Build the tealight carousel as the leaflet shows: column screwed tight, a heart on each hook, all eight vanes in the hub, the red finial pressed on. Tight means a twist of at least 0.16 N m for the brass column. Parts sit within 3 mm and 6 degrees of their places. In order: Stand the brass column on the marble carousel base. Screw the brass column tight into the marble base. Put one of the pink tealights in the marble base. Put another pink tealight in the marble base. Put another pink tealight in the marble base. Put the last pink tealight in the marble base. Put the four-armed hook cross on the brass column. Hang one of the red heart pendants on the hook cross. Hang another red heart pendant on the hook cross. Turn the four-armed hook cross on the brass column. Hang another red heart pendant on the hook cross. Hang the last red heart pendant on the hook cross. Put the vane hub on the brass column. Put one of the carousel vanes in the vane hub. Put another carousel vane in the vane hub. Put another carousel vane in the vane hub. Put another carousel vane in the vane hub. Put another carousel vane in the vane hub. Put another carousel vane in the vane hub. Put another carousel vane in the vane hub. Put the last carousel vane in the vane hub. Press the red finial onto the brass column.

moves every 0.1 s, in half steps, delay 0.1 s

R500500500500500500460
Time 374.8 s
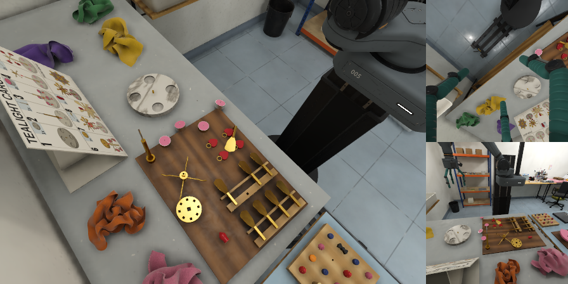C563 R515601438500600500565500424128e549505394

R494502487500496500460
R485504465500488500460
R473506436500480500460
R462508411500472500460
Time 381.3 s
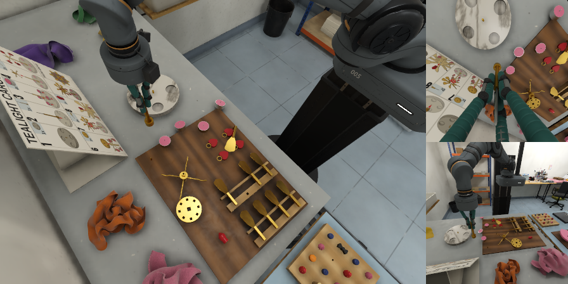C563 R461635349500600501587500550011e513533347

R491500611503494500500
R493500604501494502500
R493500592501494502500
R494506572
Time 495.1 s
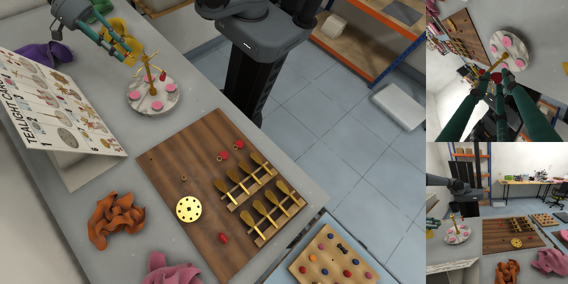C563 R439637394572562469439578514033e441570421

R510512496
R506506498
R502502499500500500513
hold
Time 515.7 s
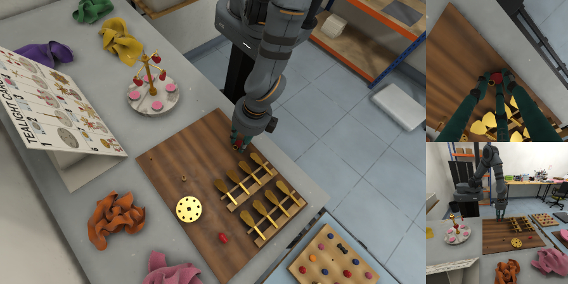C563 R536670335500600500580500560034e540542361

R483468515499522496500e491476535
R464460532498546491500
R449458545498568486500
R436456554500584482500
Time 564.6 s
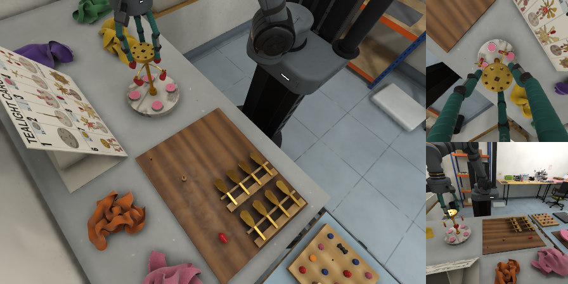C563 R457621385500600500424500435073e515532383

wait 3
R500498500
R500496500
R502496499
hold
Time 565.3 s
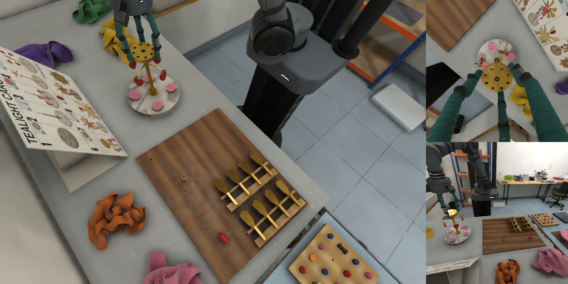C563 R457621385500600500424500435073e515532383

hold
hold
R500502500
R500504500
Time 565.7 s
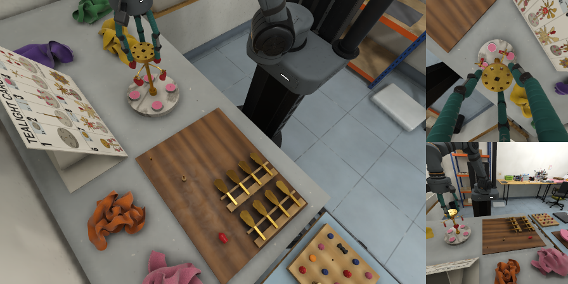C563 R458621384500600500424500435073e516532383

R501506502
R501508502
R500510500
R500508500
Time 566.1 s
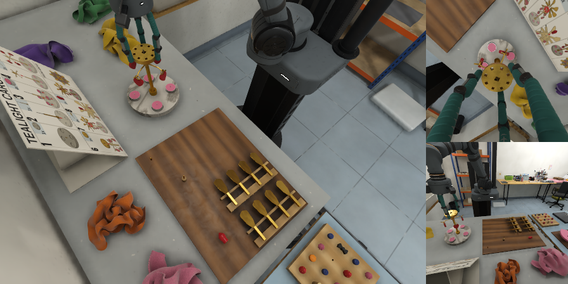C563 R458622385500600500424500435073e515532383

R500508500
R502508499
R502506499
hold
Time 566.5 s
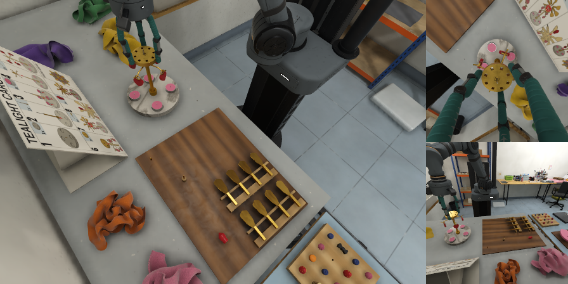C563 R458624385500600500424500435073e515533383

R500500500
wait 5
R500500500500502500500
R500500500500504500500
R500500500500506500500
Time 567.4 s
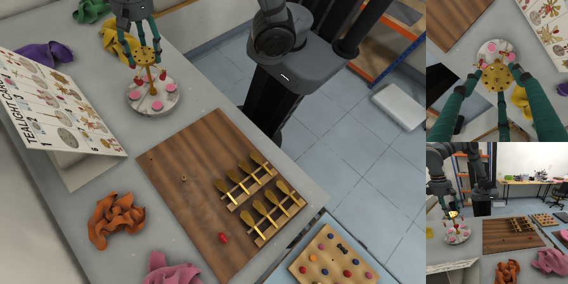C563 R458624385500600500424500435073e515533383

R500500500500506500500
hold
hold
hold
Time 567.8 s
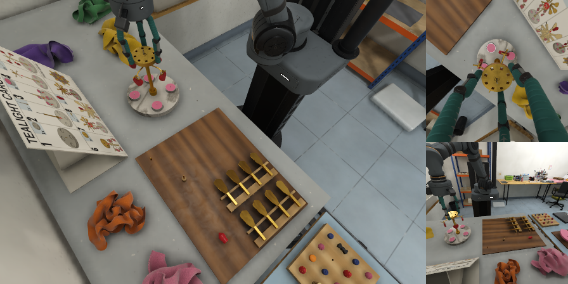C563 R458624385500600500421500438073e515533383

R500500500500500500511
hold
hold
hold
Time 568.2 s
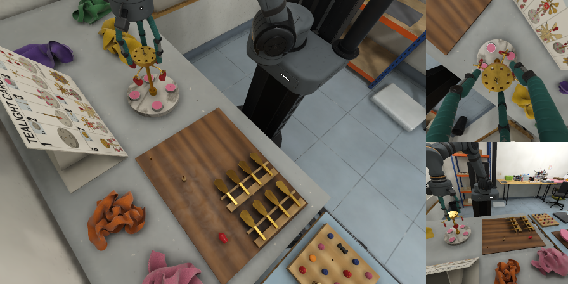C563 R458624385500600500421500438084e515533383

R500496500
R500480500
R502464499500500500460
R509466489500500500460
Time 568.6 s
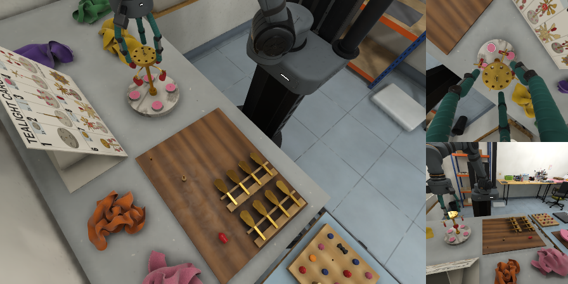C563 R458621385500600500421500438084e515532383

R519476476500500500460
R533488450499500498460
R550498427499500498460
R562504413500496500466
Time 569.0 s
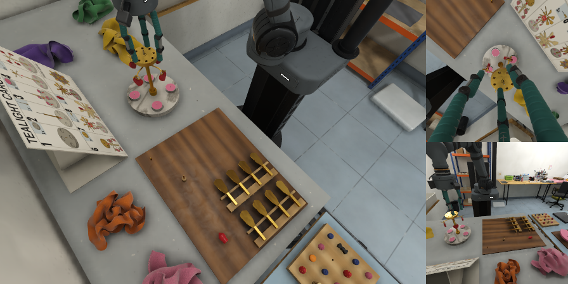C563 R463617377500600499421500438058e520531380

R567508407500492500500
R567516407500484500500
R565526408500478500500
R564534409500472500500
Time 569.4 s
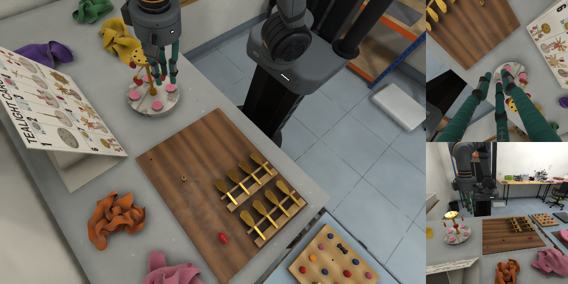C563 R478620356500600500427500431029e532529372

R564538409500466500500
R562540411500462500500
R562542411497462500500
R562542413497464500500
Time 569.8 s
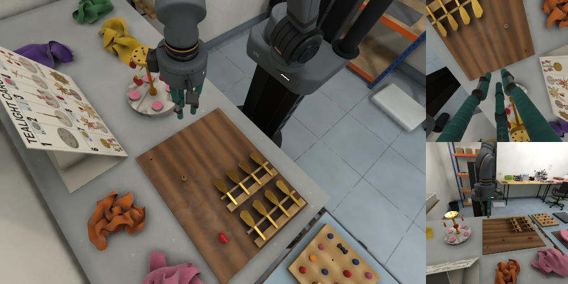C563 R494630333500600500451500413029e540530361

R564542412498464501500
R561540412498464501500
R562540411498462501500
R560540410498462501500
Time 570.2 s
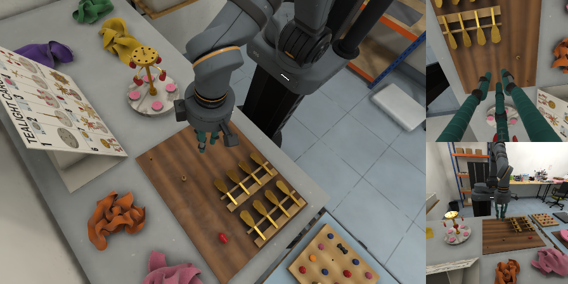C563 R506638316499600500474500404029e543533353

R561542409497464500500
R559540413497464500500
R556538419498466501500
R544538432498472501500
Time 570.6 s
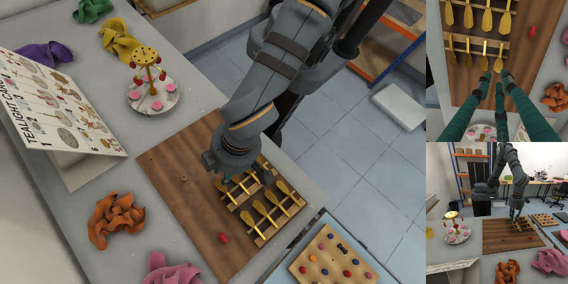C563 R520647297499600500501500400029e547539340

R533536450497480500500
R516532473497488500500
R504528489
R500516497
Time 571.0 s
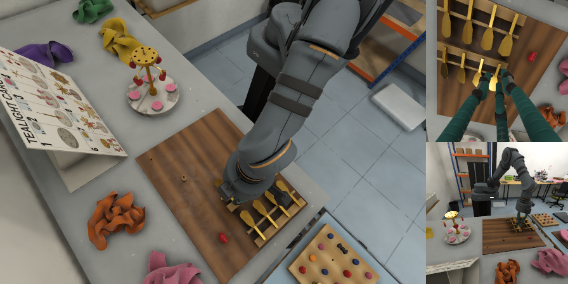C563 R526655288498600500515500401029e550545330

hold
hold
hold
hold
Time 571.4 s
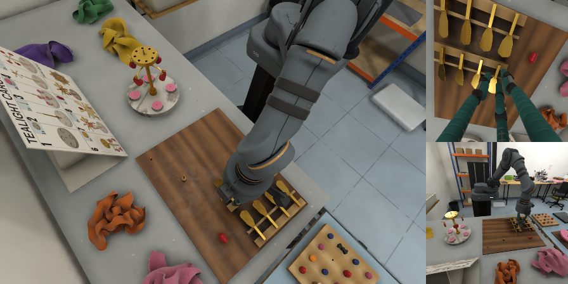C563 R526656287498600499515500401029e549546330

R496512498
R492524497498502501500
R492528497
R497526500
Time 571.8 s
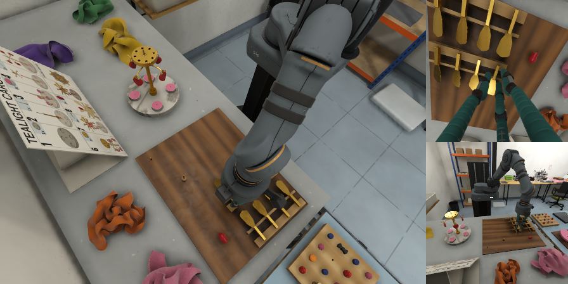C563 R525660287498600499514499401029e548547329

R500524500
R500520500
R500510500
hold
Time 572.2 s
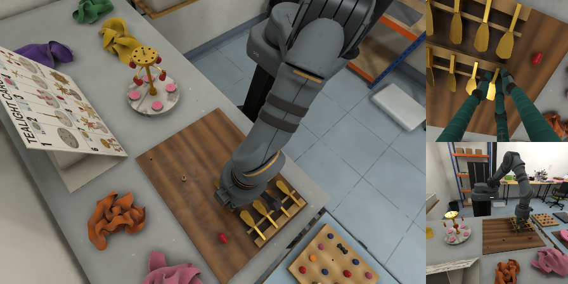C563 R525665287498600499514499401029e547550327

hold
R500500500500500500480
hold
hold
hold
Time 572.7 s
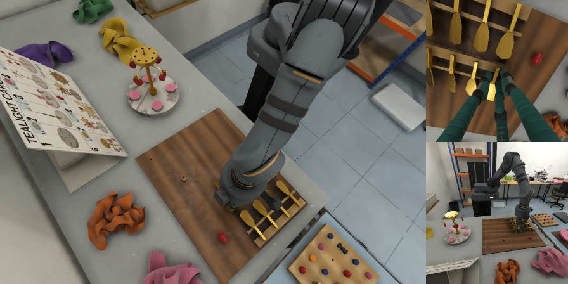C563 R525665287498600499514499401023e547550326

hold
hold
hold
hold
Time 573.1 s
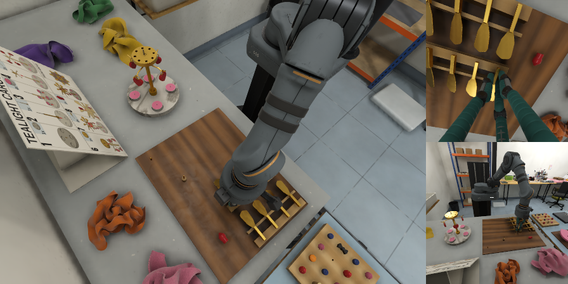C563 R526665287498600499514499401015e547550326

hold
hold
R497480500
R497462503500502500500e513484518
R489456518500506500500
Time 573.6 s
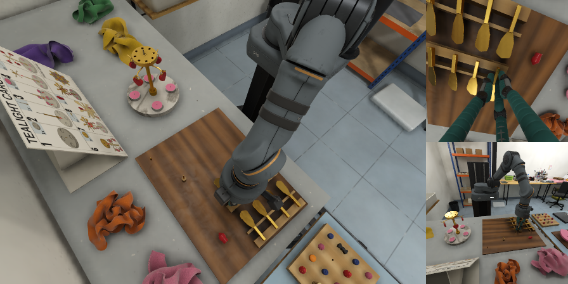C563 R525661287498600498513499401014e549548328

R481460536500510500500
R463458561500518500500
R452452585502526499500
R447446597502528499500
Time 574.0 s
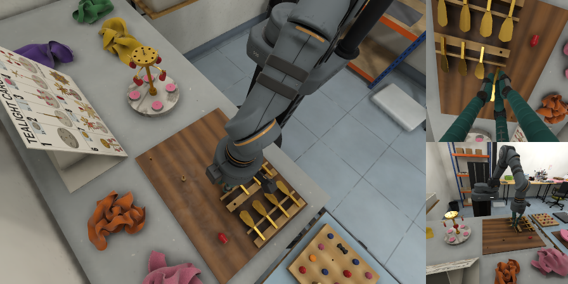C563 R519652297498600498503498400014e548542335

R445448598503528497500
R444448597503530497500
R444448597503530497500
R445448598503530497500
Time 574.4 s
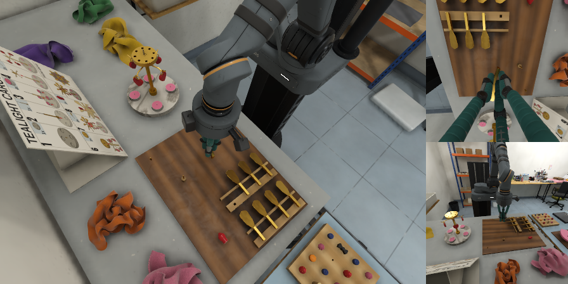C563 R506640319498600498480498402014e545533351

R445448598502530499500
R444448597502528499500
R443446598503528497500
R441446597503530497500
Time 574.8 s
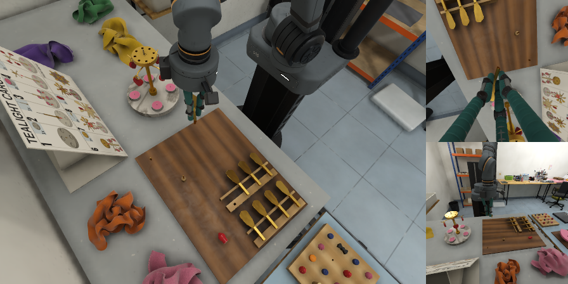C563 R494628340499600498459498409014e544528365

R441448597502530499500
R441450600503530500500
R441456602502530499500
R438468602502530499500
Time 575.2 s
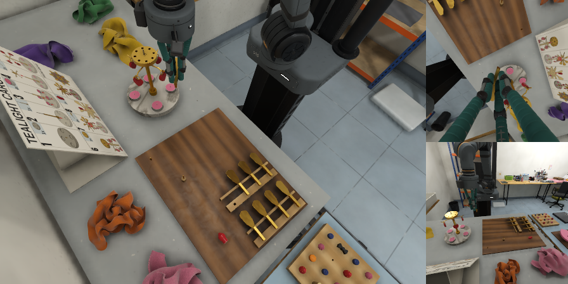C563 R481617362499600499440498420014e539527374

R437478604502530499500
R438488602502528499500
R443498595500526500500
R454506578501520502500
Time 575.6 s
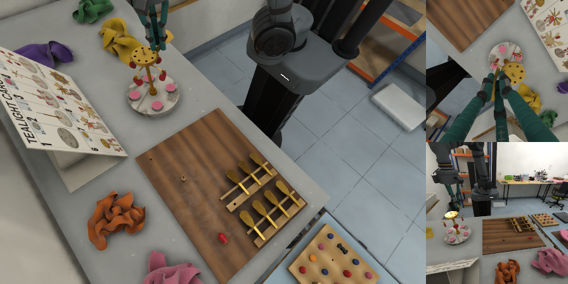C563 R468612385500600499424500435014e528527382

R466512559501516502500
R481522533
R492526512501504502500
R497516503
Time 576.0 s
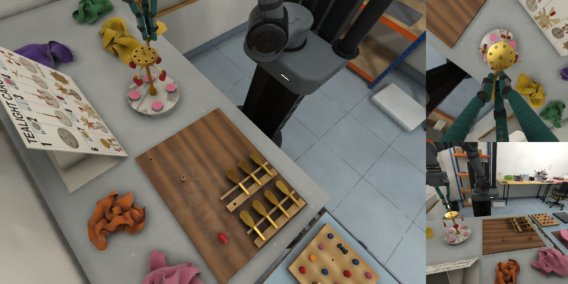C563 R462616396500600499418500443014e520529388

R500504500
hold
hold
hold
hold
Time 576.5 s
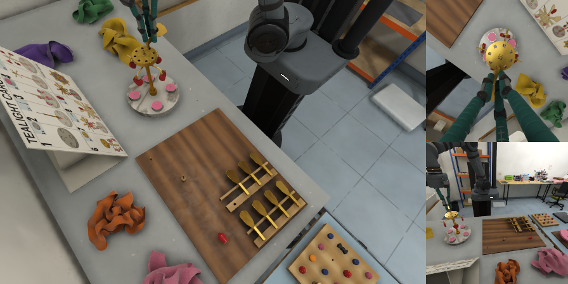C563 R461618396500600500417499444014e519529388

R503502500
R503504500
R502506499501500502500
R500508500
R500510500
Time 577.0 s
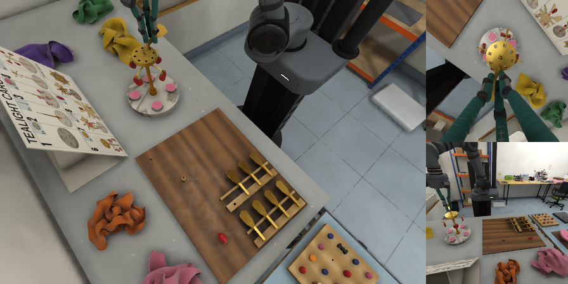C563 R462618396499600500417499444014e520529387

R500510500
R500508500
R500508500
R500508500
